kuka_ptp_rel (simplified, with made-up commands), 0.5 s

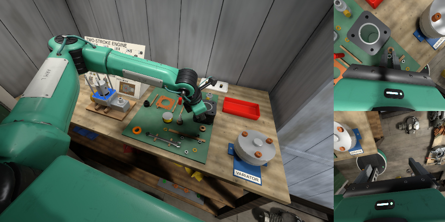R joints 150 83 -128 125 -72 104 -139, 397 -424 252, 0 0 -100, 0 -100 0, 110. L joints 98 35 -103 116 -101 55 30, 547 31 108, 26 -37 -89, -82 -57 0, 11. Torso joints 576. Base. Head 22 46. Camera 129 28 548, 64 26 -73, 37 -93 0

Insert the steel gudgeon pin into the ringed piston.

R: PTP_REL {A1 -0.03, A2 0.09, A3 -0.03, A4 -0.01, A5 -0.08, A6 -0.01, A7 -0.07}
L: PTP_REL {A1 5.72, A2 3.86, A3 -1.78, A4 -3.62, A5 16.25, A6 16.55, A7 -20.04}
L: GRIP(7.1)
